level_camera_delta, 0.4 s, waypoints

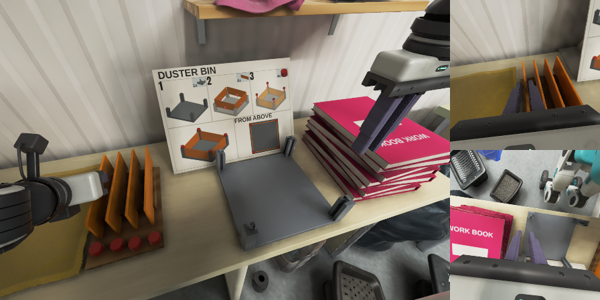R 278 232 273, 0 100 0, -96 0 -28, 20. L -318 358 288, -23 65 73, 96 0 29, 20. Base. Head -15 42. Camera 435, 0 67 74, 100 0 0

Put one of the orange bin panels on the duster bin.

R500500500 L499528502500500500500 B500500500
